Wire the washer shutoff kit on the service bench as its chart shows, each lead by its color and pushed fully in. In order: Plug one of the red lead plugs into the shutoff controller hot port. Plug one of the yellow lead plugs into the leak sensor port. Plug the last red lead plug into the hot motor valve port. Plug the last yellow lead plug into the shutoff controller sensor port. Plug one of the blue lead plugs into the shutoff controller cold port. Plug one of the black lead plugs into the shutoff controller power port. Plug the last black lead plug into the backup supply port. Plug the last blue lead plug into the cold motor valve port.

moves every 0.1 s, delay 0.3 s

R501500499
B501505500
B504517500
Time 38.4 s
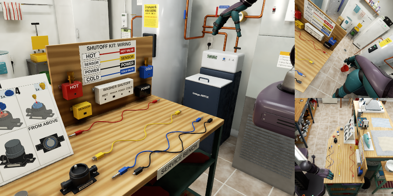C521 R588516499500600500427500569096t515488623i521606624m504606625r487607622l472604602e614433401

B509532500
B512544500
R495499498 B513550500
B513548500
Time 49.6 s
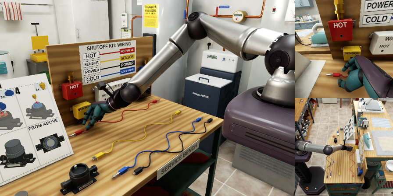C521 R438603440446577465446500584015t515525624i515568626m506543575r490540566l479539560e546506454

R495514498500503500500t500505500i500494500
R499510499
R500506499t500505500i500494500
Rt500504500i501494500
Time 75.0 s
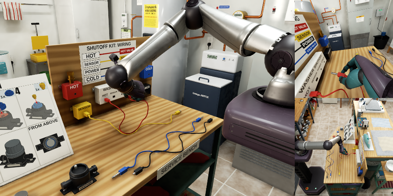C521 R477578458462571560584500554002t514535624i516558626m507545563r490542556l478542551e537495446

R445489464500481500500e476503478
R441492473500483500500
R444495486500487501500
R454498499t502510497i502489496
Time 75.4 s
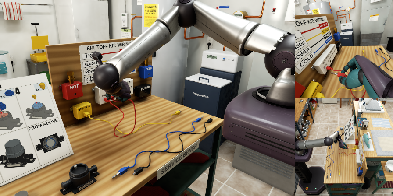C521 R462574445451571551572500570002t514535624i516558626m507545563r490543556l478542552e531495440

R468499507500496501500t502512497i502487496
R482499508t502514496i502485495m500500499l501500499
R492499506t502515495i503484494
Rt502511497i502489496l500500499
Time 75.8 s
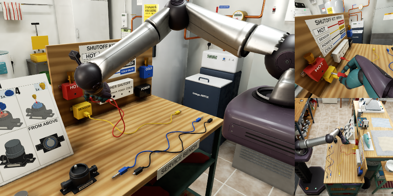C521 R442572438443571542560500580002t514535624i516558626m507545563r490543556l478542552e523498432

Rt502509498i502490497
hold
Rm500500501l501500501
hold
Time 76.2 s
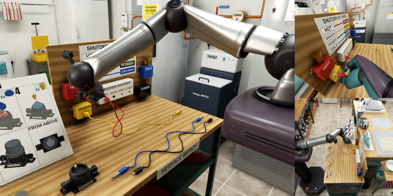C521 R438572440443571542559500581002t514535624i516557626m507545563r490543556l478542551e522498432

hold
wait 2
R503499501
hold
hold
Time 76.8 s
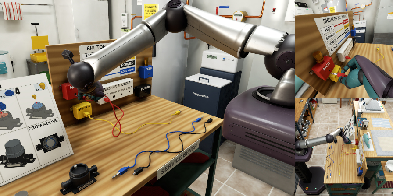C521 R438572440443571542559500581002t514534625i516558626m507545564r490543556l478542551e522498432

hold
hold
R499499501499505501500
R498499503498509502500
R496499504498511502500
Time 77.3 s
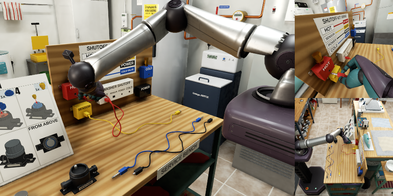C521 R438572440443571542559500581002t514534625i516558626m507545564r490543556l478542551e522498432

R496499505498510502500
R496499505499507502500
R496499505
R495499506500501501500
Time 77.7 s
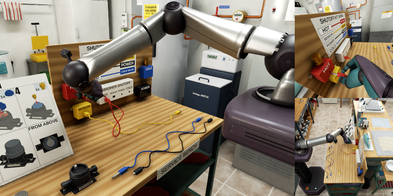C521 R437572441445570545566503575002t514534625i516558626m507545564r490543556l478542551e521500431

R494499508500499500500
R495499507
hold
hold
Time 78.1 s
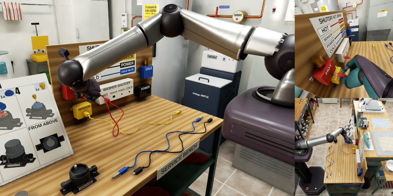C521 R435572443446570547569504572002t514534625i516558626m507545564r490543556l478542551e519502429

Rt502512497i501488496
Rt503513496i502486495
Rt503515495i503484494m500500499
Rt503517494i503482493
Rt503518494i503481493
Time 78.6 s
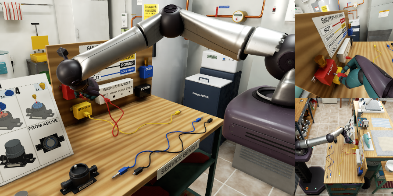C521 R434572445446570547568504573002t513535625i516558626m507545564r490543556l478542551e519502429

R500499501t504527489i504472487
Rt505532485i506467483
R498499502t506533485i505467482
R496499503
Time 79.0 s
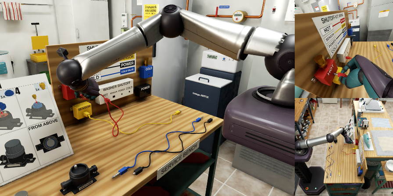C521 R434572445446570547568504573001t513535624i517557626m507545563r490543556l478542551e519502429

R493499505
R491499506
R490500507
R490499507
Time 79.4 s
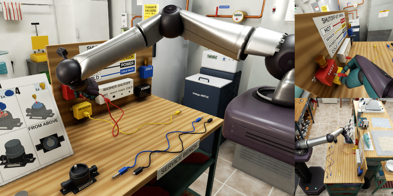C521 R433572445447570547569504573000t513536624i516557626m507545563r490543556l478542551e519502429

R489499508
R488499510
R489499509
hold
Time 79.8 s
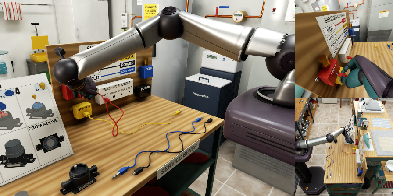C521 R431572446447571547569503572000t512536624i516557626m507545563r490543556l478542551e517504427

hold
hold
hold
hold
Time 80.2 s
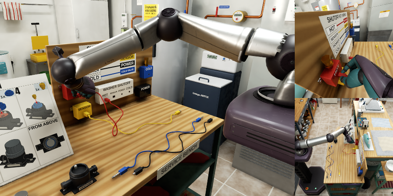C521 R430572448447571547569503572000t511537624i516558626m507545563r490543556l478542551e517505426

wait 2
R500500502
R505500500
R506500499
Rt507532485l500500499
Rt505523491i505476489m500500502r500499501l500499501
Rt503504498i501495497m500498506r500498504l501498505
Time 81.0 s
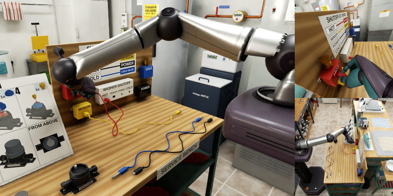C521 R430572448447570547569504573000t512536624i516558626m507545563r490543556l478542551e517504427

Rt502491500i499509499m500497508r500498508l500499505
Rt502490500i499511500m499499508l500499504
Rt502490500i499512500
Rt501495500i500505500m500501503r500500502l500500502
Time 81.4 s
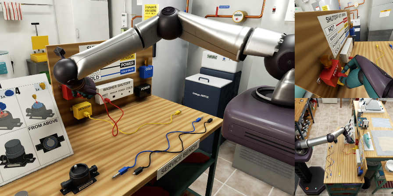C521 R430572448446570547568504573003t513533624i516559625m507543568r490541561l479540555e518504428

Rt500499500i500501500m500500502r500500502
Rt500501500l500500502
hold
Ri500499500
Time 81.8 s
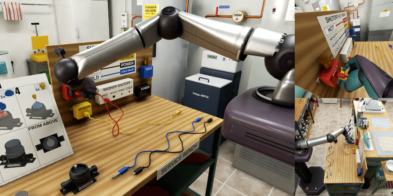C521 R431572448446570547568504573017t515525624i515569625m506543574r490540565l478540558e518503428

Rl501499501
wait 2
R511492496
R523486492500501500500
R543483492500508500500e516483515
R560485495499516499500
R571491503499524499500e518481514
R576498510499529498500e515471504
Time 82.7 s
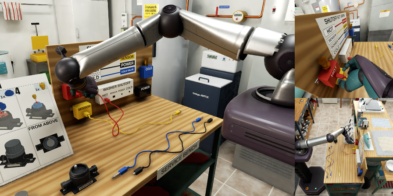C521 R433570447446570547568504573015t515525624i515568625m506543574r490540566l479539560e519501429

R577505516499532498500e512465495
R577510520498534498500e512469496
R577514524498535498500e513479502
R576517528497535498500e515487508
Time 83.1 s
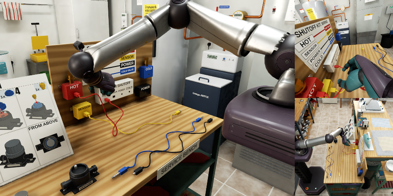C521 R454567447458571557583504556015t515526624i515568625m506543574r490540566l479539560e525494434

R574520529497535498500
R573523531497535498500
R571526531497534499500
R570529533497533499500
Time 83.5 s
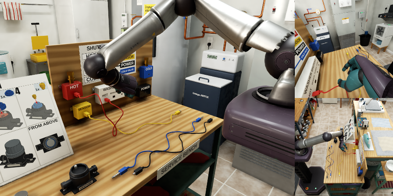C521 R480572455483573566598503522015t515526624i515568625m506543574r490540566l479539560e530485434

R568531534498532499500
R565535534498531499500
R561539534498528500500
R555542533498524501500
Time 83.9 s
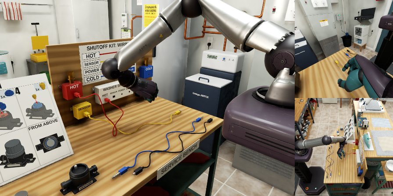C521 R507581466513575565598501479015t515526624i515568625m506543574r490540566l479539560e540489445

R543539527499516500500
R530534520
R517523511500503500500
R509513506
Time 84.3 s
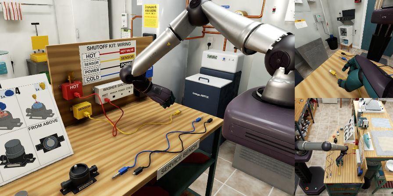C521 R525593476531576557588500452015t515526624i515568625m506543574r490540566l479539560e547495452

R504506502
hold
hold
hold
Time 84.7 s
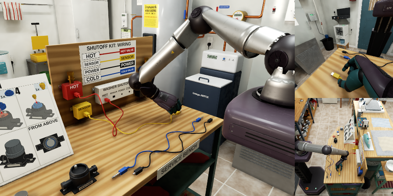C521 R533602481535576554584500446015t515526624i515568625m506543574r490540566l479539560e550502456

hold
hold
R500499499
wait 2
R503502505500506500500
R507506510499512500500
R509510513499515500500
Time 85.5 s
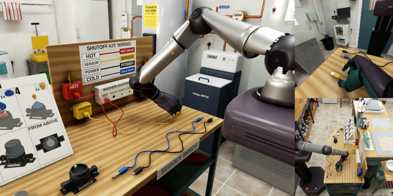C521 R533602481535576554584500446015t515526624i515568625m506543574r490540566l479539560e550502456

R508513512499514500500
R506514508500510500500
R504515504t500505500i500495500
R502511501
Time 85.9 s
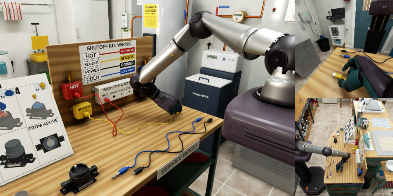C521 R535605484541577549577500436015t515526624i515568625m506543574r490540566l479539560e550505457

R501507500i500495500
Rt500504500i500495500
Rt499504500i500495500
Rt499504500i500494500
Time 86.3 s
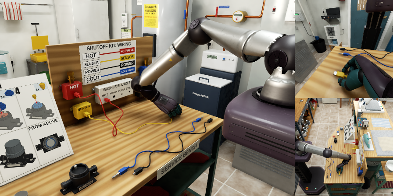C521 R536609486545577546572499431009t515530624i515564626m506543574r490540566l479539560e550511458

Rt499505500i500498500
Rt500506498i501494498m500500499r500500499
Rt500512495i502488495m500500497r500500497l500500498
R501494498t500517493i503482493l501500497
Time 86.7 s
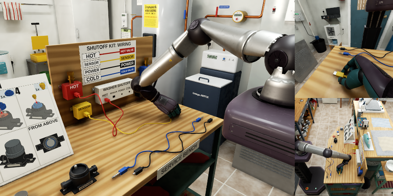C521 R536609486544577546572500431005t516532625i515560626m506543574r490540566l479539560e550511458

R500483497i503484494m500500497r500500497
R494471493500495500500t501512497i502489497m500500497r500500497l501501497
R486464489500487500500t501507498i501493498m500500497r500500497
R478464485500479500500m500500497r500500497l500500498
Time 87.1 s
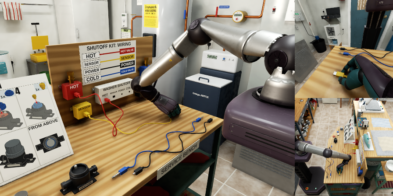C521 R536609486544577546573500431003t515533624i516558625m506543572r490540564l479539557e550511458

R472468484500473500500t501507498m500500497r500500497l500500498
R469475483500471500500m500500497l500500498e488474486
R468480484500470500500
R468484485500470500500m500500497r500501498l500501499
